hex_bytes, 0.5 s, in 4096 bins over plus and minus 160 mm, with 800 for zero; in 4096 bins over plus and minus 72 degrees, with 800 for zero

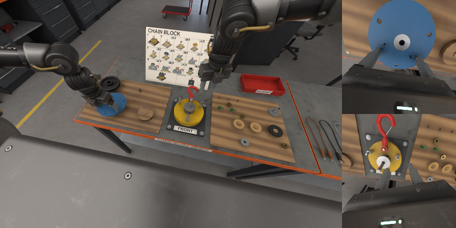R 165 402 372, 0 100 0, 99 0 17, 48. L -331 525 359, 2 100 7, 98 0 -21, 96. Base. Camera 588, 0 86 52, 100 0 0

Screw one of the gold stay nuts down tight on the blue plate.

830CD0B357FA8054E99E68D1C7B56B80080080045D800800800
